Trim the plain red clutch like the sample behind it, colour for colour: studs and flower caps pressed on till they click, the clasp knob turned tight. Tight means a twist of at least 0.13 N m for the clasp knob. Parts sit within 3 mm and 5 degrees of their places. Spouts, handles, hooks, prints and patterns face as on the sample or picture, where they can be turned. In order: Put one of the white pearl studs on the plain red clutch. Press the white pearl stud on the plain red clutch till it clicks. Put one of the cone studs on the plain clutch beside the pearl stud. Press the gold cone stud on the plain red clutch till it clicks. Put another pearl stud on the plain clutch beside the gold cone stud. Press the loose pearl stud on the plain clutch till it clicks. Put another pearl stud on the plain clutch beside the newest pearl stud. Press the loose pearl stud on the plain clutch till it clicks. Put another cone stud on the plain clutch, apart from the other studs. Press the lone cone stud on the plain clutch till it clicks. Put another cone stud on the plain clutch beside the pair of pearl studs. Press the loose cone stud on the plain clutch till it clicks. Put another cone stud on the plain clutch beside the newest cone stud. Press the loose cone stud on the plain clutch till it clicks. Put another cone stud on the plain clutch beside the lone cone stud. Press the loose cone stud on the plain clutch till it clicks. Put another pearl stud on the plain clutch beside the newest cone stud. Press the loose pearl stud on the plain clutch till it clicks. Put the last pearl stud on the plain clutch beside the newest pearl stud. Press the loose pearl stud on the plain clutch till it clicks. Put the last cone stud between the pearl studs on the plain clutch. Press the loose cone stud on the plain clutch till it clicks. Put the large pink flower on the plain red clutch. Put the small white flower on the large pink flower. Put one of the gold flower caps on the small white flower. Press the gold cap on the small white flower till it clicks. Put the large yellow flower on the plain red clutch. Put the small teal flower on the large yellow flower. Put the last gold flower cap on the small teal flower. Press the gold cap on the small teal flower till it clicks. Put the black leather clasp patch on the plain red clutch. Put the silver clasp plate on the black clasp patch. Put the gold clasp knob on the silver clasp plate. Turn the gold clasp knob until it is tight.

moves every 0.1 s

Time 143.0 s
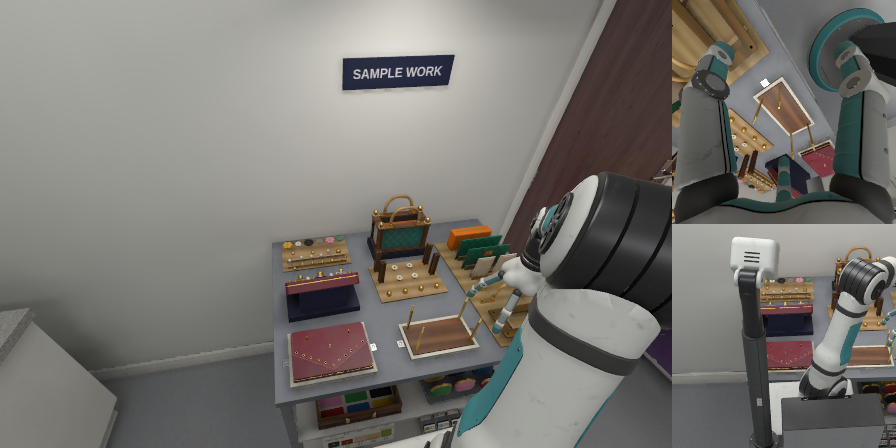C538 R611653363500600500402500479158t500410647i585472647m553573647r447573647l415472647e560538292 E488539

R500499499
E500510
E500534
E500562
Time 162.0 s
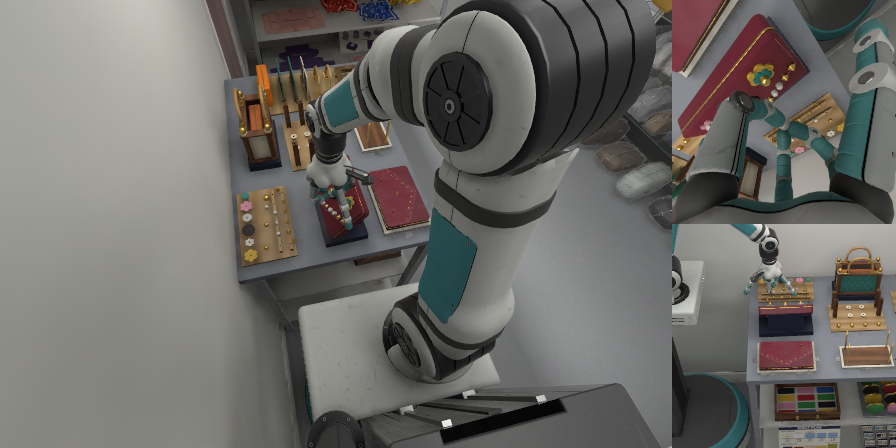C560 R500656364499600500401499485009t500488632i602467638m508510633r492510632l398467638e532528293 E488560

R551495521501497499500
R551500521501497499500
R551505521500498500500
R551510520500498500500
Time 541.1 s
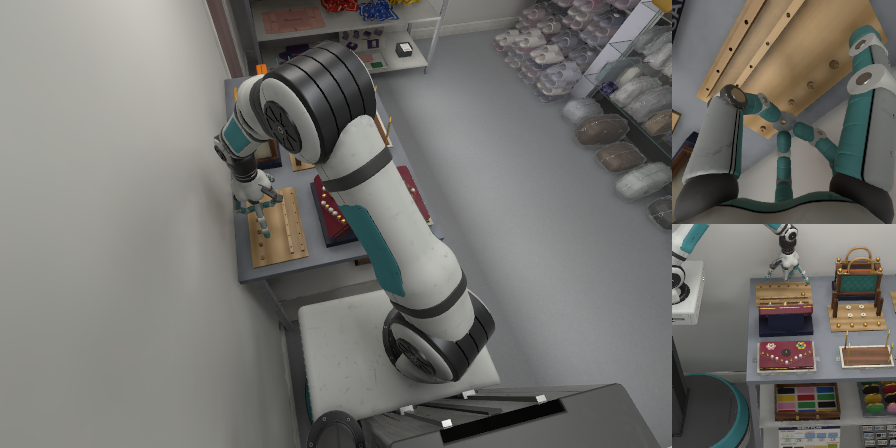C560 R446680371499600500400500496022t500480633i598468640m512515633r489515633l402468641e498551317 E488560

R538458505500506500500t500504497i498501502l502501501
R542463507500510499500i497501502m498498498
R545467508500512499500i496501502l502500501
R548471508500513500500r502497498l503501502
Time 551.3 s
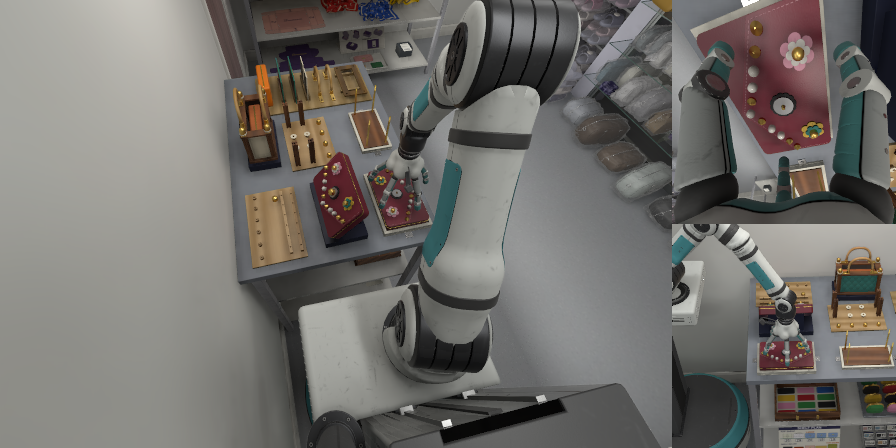C560 R550683391500600500445500584158t500410647i585472647m552572647r447573647l414472647e545543325 E488560

R501493499500498500500t500511500i495502500m497496500r504495500l506502500
R500486499500495500500t500512500i492502500m495493500r505492500l508503500
R498478500500492500500t500509500i491503500m494492500r506492500l509503500
R495472500500489500500t500506500i491503500m494492500r506492500l509503500
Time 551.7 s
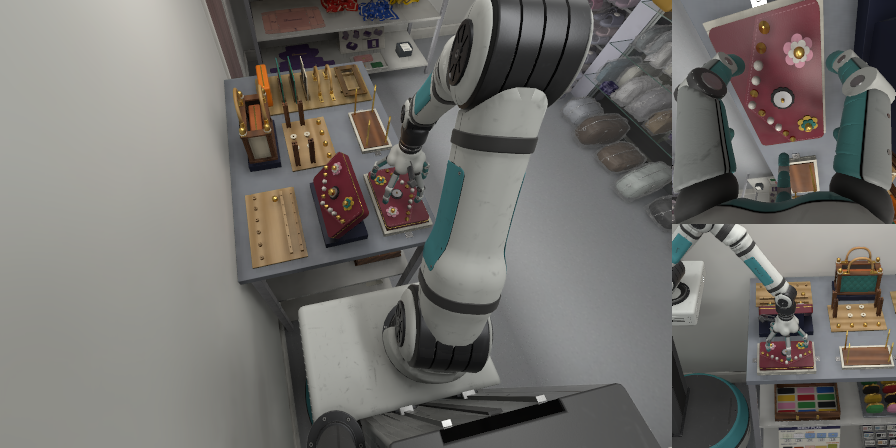C560 R550676391500600500438500579140t500424647i575475647m546564647r454563647l424475647e545540322 E488560

R492468502500487500500t500505500i490503500m494492500r506492500l510503500
R489467502500487500500i490503500m494491500r506491500l510503500
R486469503500487501500t500504500i489503500m494491500r506491500l510503500
R483471502500487501500t500506500i489504500m494491500r506491500l510503500
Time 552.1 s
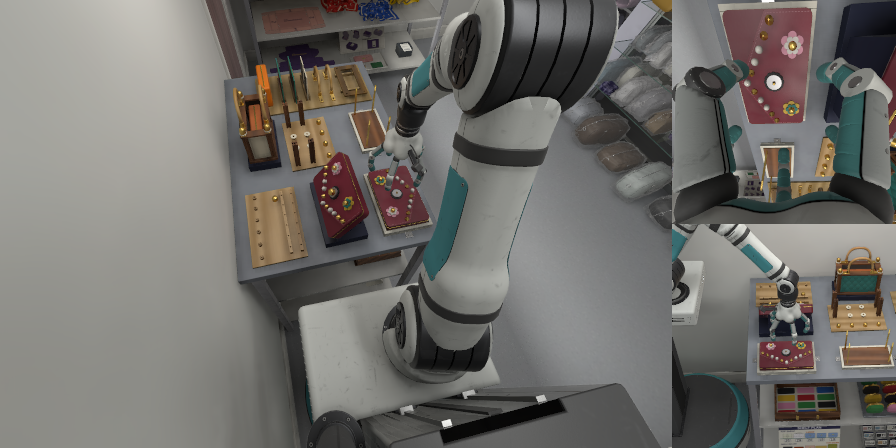C560 R544663392500600500424500565119t500429647i563479647m539553647r461553647l436479647e543535314 E488560

R480473502500487500500t500507500i489504500m493491500r507491500l510503500
R477475501500487500500t500508500i490504500m493491500r507491500l511504500
R474478500500487500500t500508500i489503500m493491500r507491500l511504500
R472481499500487500500t500508500i489503500m493491500r507491500l511504500
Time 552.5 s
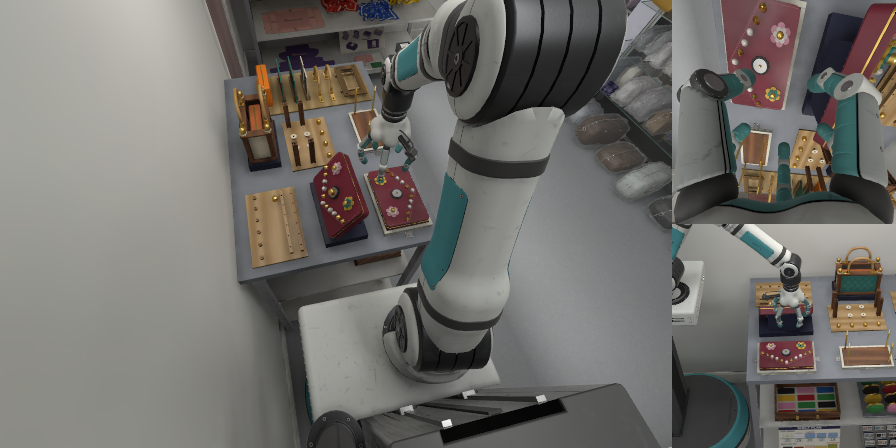C560 R534653393500600500413500549095t500439647i550484647m531543647r469543647l449484647e540533309 E488560

R470486498500486500500t500508500i489504500m493491500r507491500l511503500
R469489498500486501500t500508500i489504500m493490500r507491500l511503500
R468491497500487501500t500509499i489504499m493490499r507490499l511504499
R467494496500487500500t500510499i489504499m493490499r507490499l511504499
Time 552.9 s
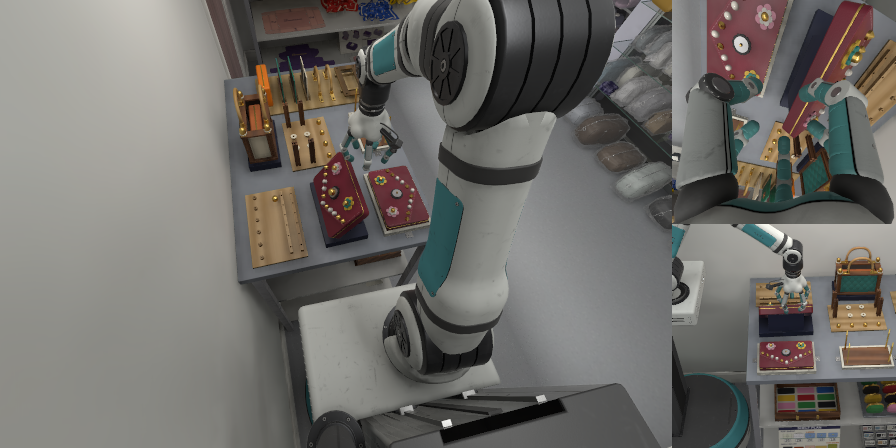C560 R520649392500600500405500531069t500450647i538488647m523531647r477532647l462488647e536532307 E488560

R467497496500487500500t500511500i489504500m493490500r507490500l511504500
R467500496500487501500t500511500i496501500m497496500r503496500l510503500
R467502496500487501500t500511500i496501500m497496500r503496500l504501500
R467503497500487500500t500511500i496501500l504501500
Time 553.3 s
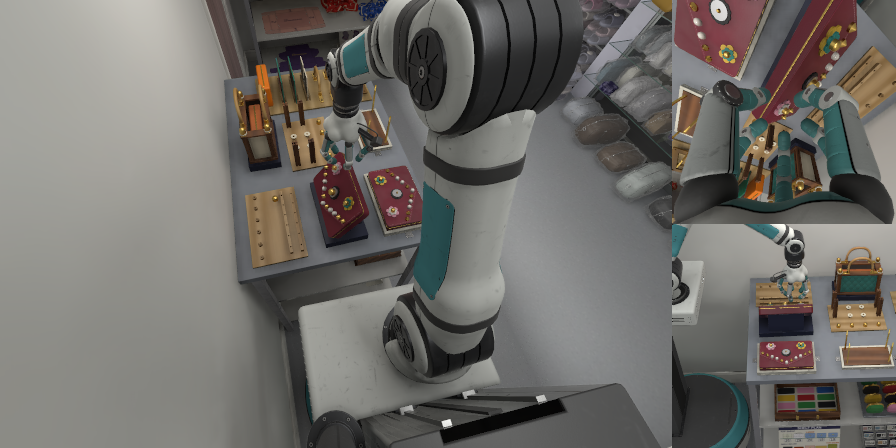C560 R505649390500600500401500512049t500464647i530490647m518525647r482525647l471491647e531533307 E488560

R468505497500487500500t500503499i495502498m497495498r503495498l505502498
R468507496500487501500t500514494i478507490m487482490r513482490l522507490
R468508497500487501500t500503500i499500500m500500501r500500501l500500501
R469509497500487501500t500502502r497504503l495498503
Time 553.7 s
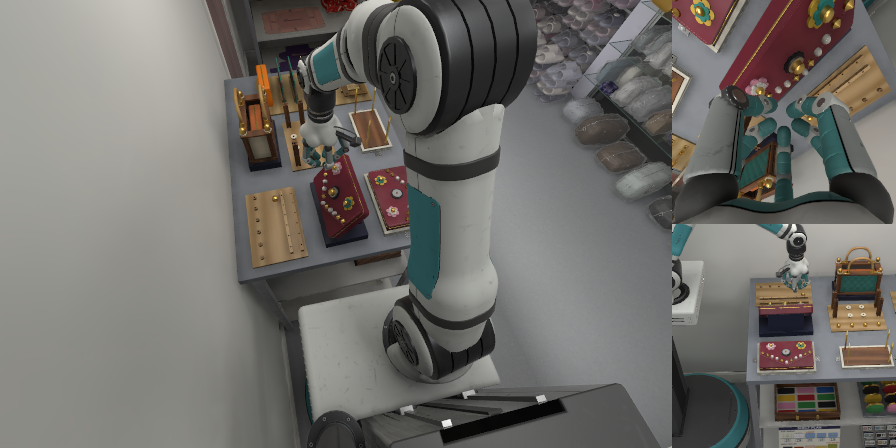C560 R491653389500600500400500492030t500473645i520494643m512516644r488517644l481494644e526535310 E488560

R470511497500486500500t500500501i502499501m501502501r499502501l498499501
R470511498500486500500t500500501i505498502m503504501r497504501l495498501
R470512498500487501500
R470514498500487501500
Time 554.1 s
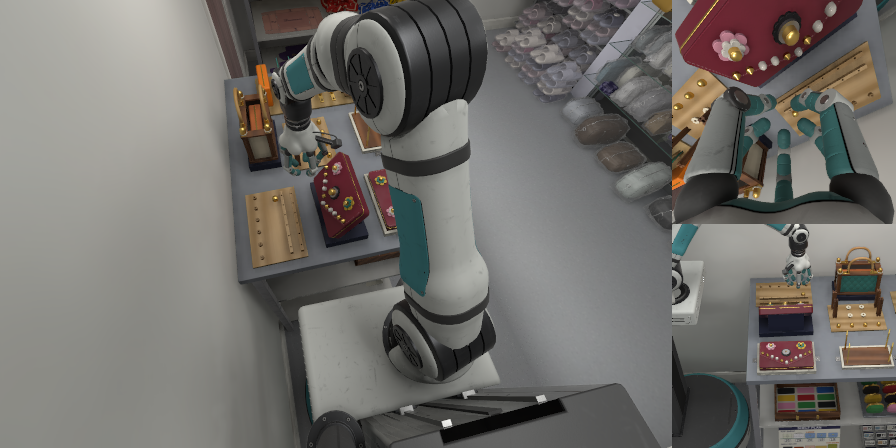C560 R478658389500600500404500472039t500472647i526491646m516522646r484522646l474491646e520538314 E488560

R471515499500487501500
R472516499500487500500
R473517499501487500500
R473518499501487501500
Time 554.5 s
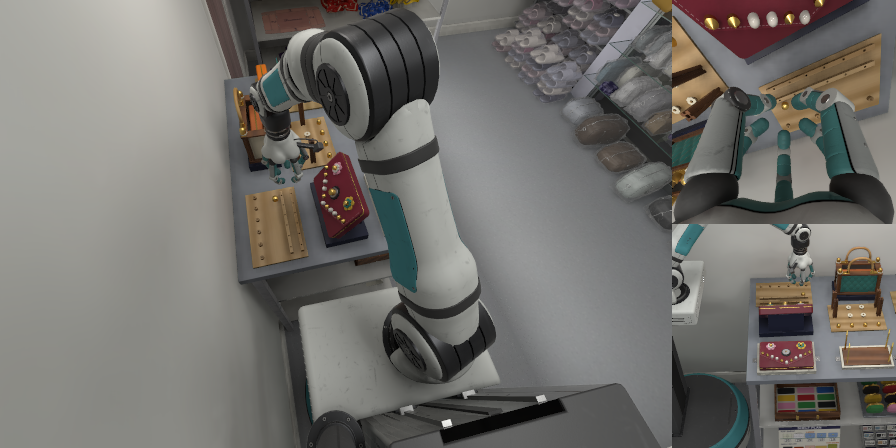C560 R465666388501600500411501454041t500472647i527491646m517523646r483523646l473491646e512544318 E488560

R474519500500487501500
R476521500500487501500
R478523501500487500500
R479525501500487500500
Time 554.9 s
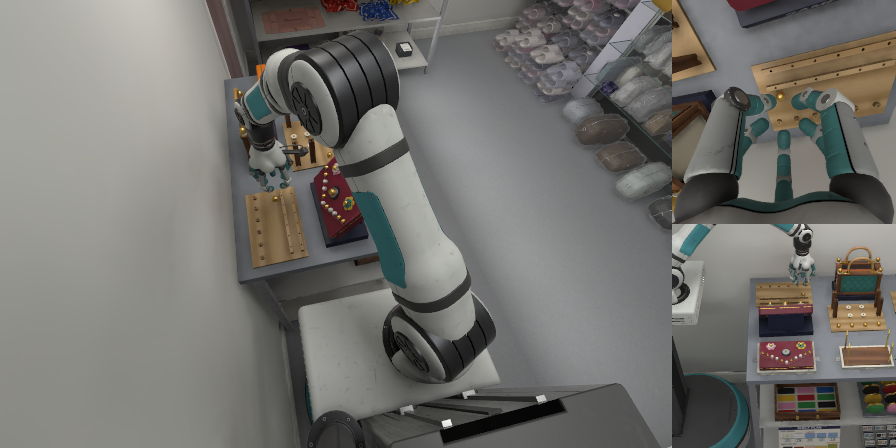C560 R454675389501600500422500437041t500472647i527491646m517523646r483523646l473491646e505551323 E488560

R482527501500487501500
R485528500501487501500
R490527500501489501500
R494524500500492500500
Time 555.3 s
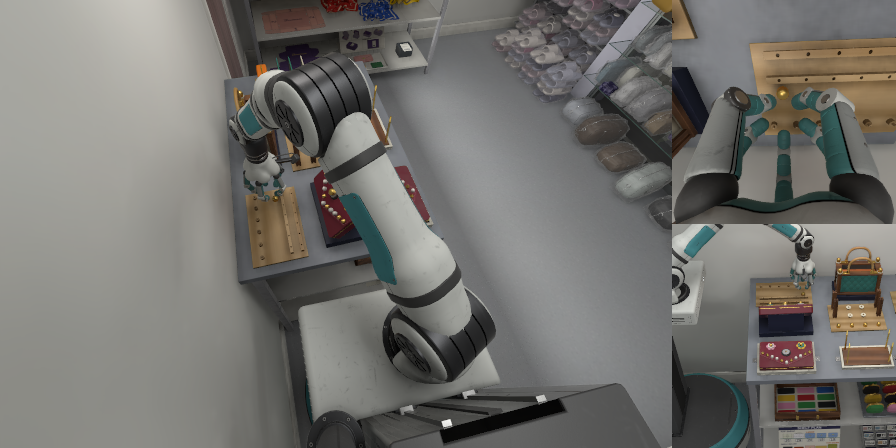C560 R448688389500600500434500425041t500472647i527491646m517523646r483523646l473491646e498559327 E488560

R498517499
R499510499
R501505499
hold
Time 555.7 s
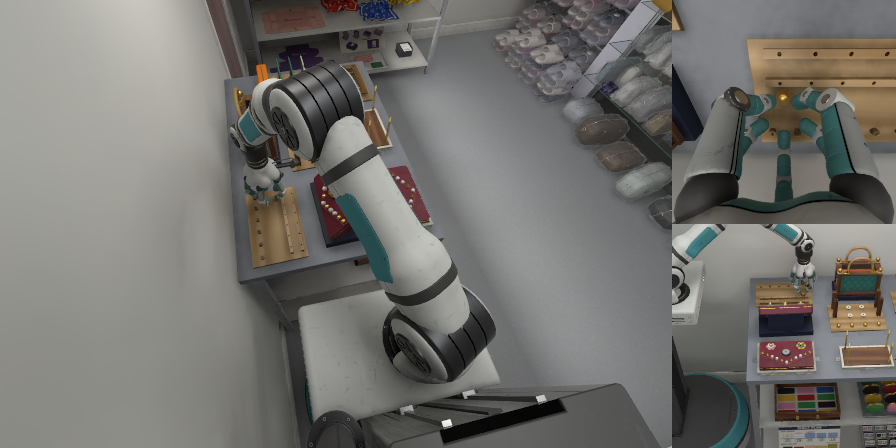C560 R448692389501600500435500424041t500472647i527491646m517523646r483523646l473491646e496563329 E488560

hold
R501499499
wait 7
R502499500
hold
hold
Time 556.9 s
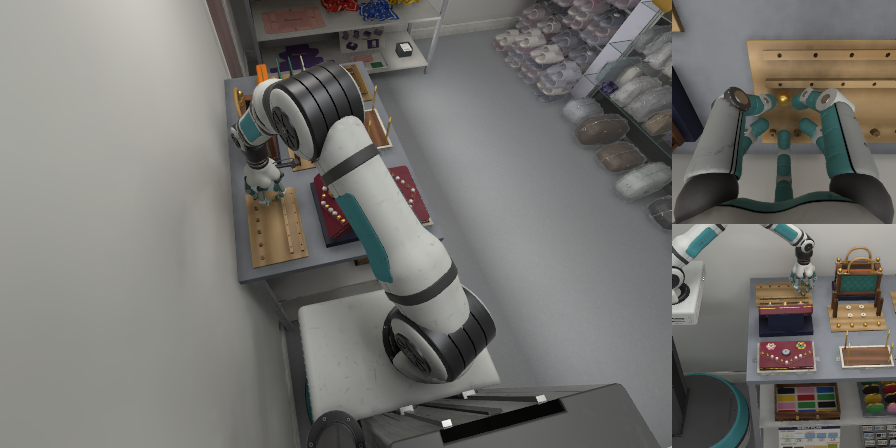C560 R448692389500600500435500424041t500472647i527491646m517523646r483523646l473491646e496563329 E488560

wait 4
R501503499
R500509499
R500511499
R500510500
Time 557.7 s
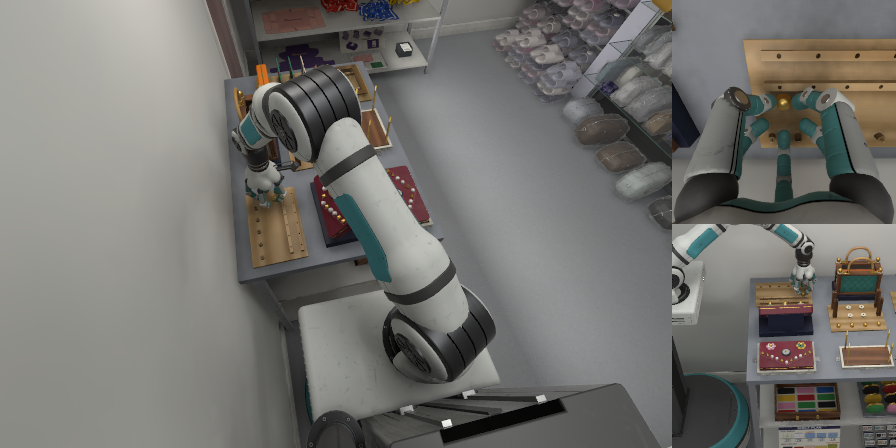C560 R448696389501600500435500424041t500472647i527491646m517523646r483523646l473491646e496565330 E488560

R501507500
R501505499
R499501499
R498500498
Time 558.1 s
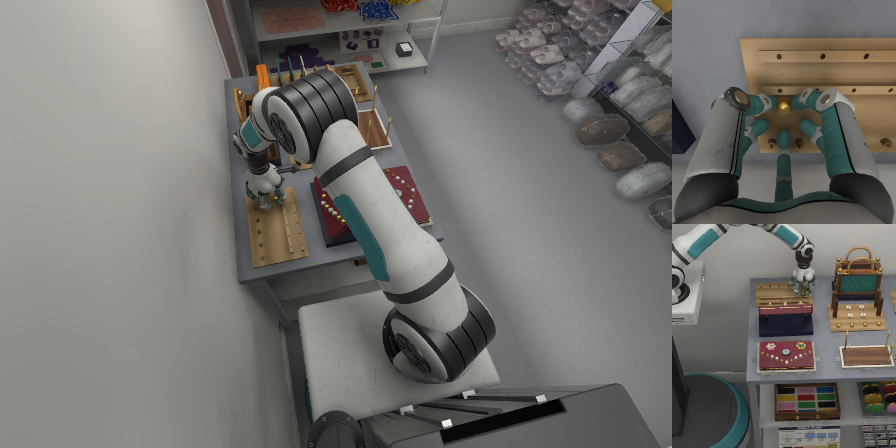C560 R447698389501600500435500424041t500472647i527491646m517523646r483523646l473491646e495567331 E488560

R496499498
R494499497
R493499497
R494499497
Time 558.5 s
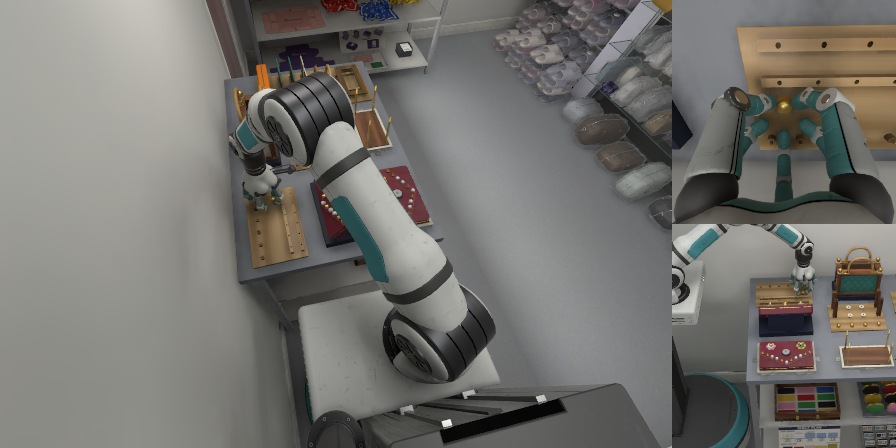C560 R445698389501600500435500424041t500472647i527491646m517523646r483523646l473491646e493568330 E488560

R495499498
R497499499t500498499i501500500m501502500r499502500l498500500
R499499499i502500500
R501499499t500498500
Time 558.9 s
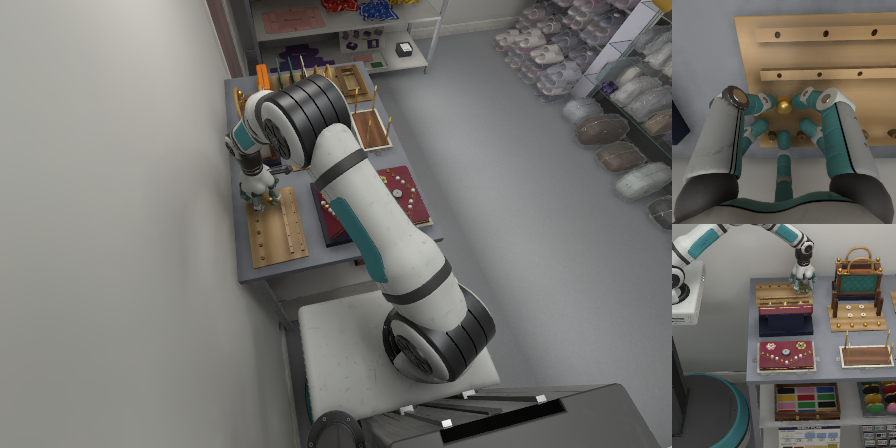C560 R443698388501600500435500424043t500470646i528491647m517524646r483524646l472491646e493568330 E488560

R505499500
R508499501
R510499501
R509499501
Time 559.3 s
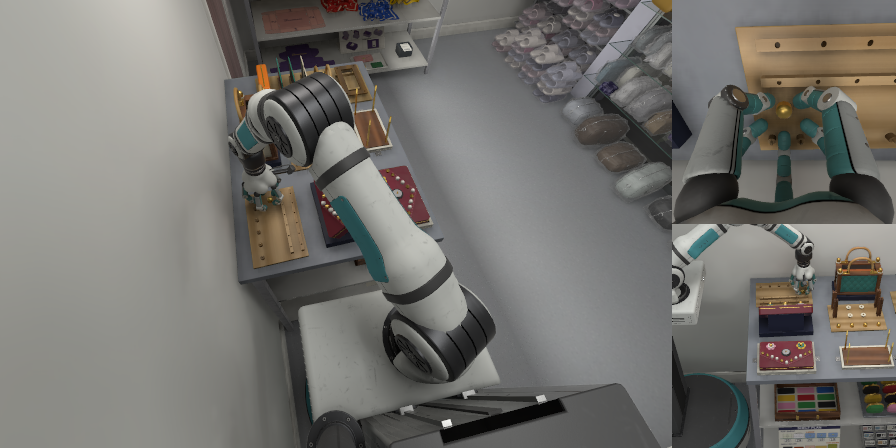C560 R445698389500600500435500424045t500469646i529491646m518524646r482525646l471491646e494567330 E488560

R507498501
R504498500
Ri500499500
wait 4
Ri501498501
hold
hold
R502499500t500503500i497500500m499498500r501498500l503500500
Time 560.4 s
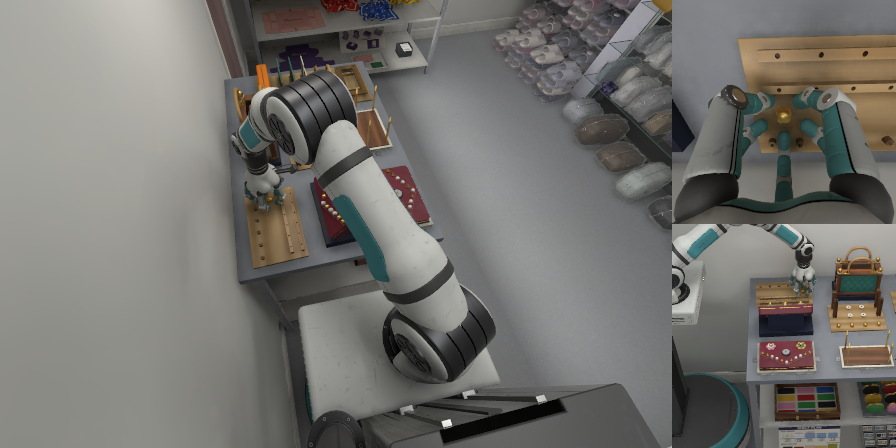C560 R447698389500600500435500424045t500469647i529491647m518524646r482525646l471491646e495567330 E488560

R503499500t500507500i495501500m497495500r503495500l506502500
R503499500t500507500i495501500m495492500r505492500l509503500
Rt500505500i495501500m497496500r503496500l504501500
R502499500t500505500i495501500m497496500r503496500l505501500
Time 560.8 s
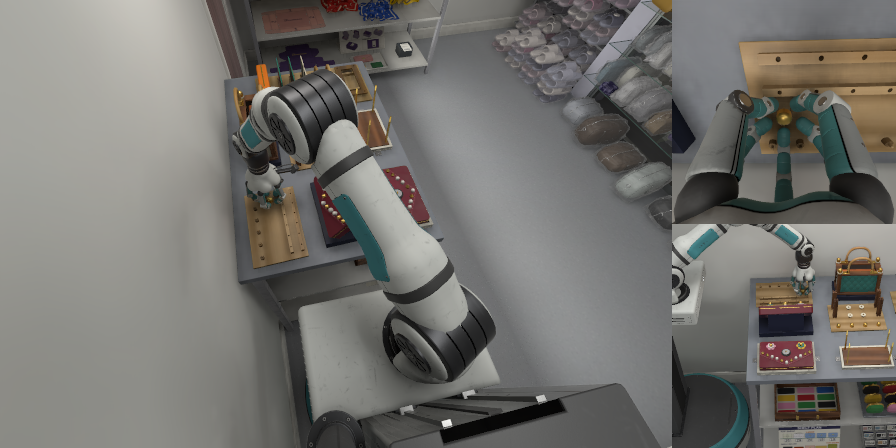C560 R447698389500600500435500424031t500476647i523492647m514519646r486519646l478493646e495567331 E488560

Rt500504499i495502498m497496498r503496498l505501498
R501499499t500514493i481506489m488483489r512483489l520507489
Rt500501500i499501500m499499500r501499500l501500500
Rt500507497i491503496m495493496r505493496l508503496
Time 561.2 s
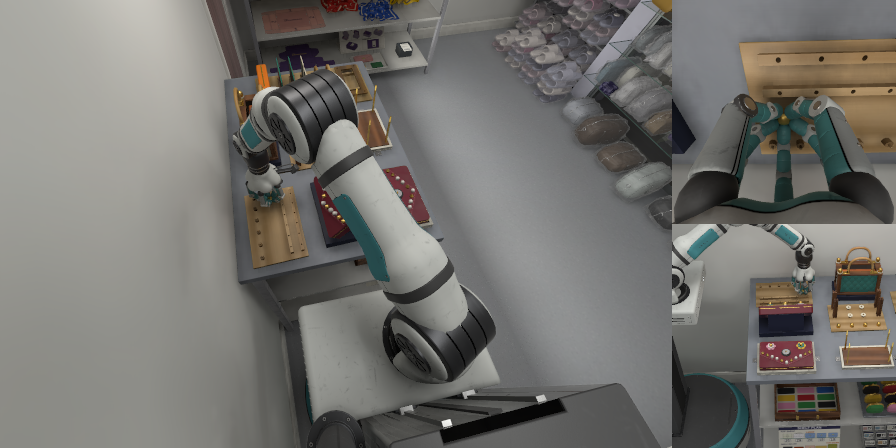C560 R447698389500600500435500424015t500484644i515495643m509512643r491512643l486495643e495567331 E488560

Rt500511494i484505491m490488491r509488492l515505491
Rt500509494i487504492m492490492r508490492l513504492
Rt500506497i491503495m494493495r505494495l509503495
Rt500501499i497501498m498498499r502499499l503501498
Rt500499501i500499500m500501501r499502501l499500500
Rl500500499
hold
Rt500501499r501500500
R501498499l501500500
